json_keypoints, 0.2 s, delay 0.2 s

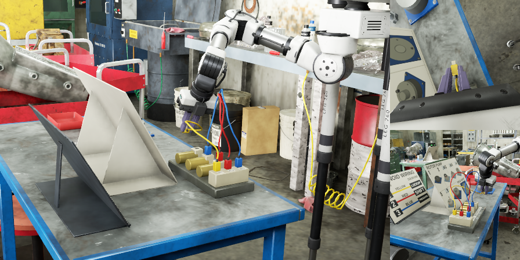R 707 -77 96, 15 -40 -91, -98 6 -19, 15. Base. Camera 1314 1380 527, -38 -88 -27, -92 39 3
{"arm": {"points": [689.3, -29.9, 205.0, 724.5, -78.4, 99.6, 690.2, -76.3, 93.0]}, "base": [0.0, 0.0, 0.000]}

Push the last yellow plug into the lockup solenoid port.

{"arm": {"points": [641.0, -36.7, 242.6, 684.7, -26.6, 130.5, 658.6, -26.2, 123.6]}, "base": [0.0, -0.2, 0.000]}
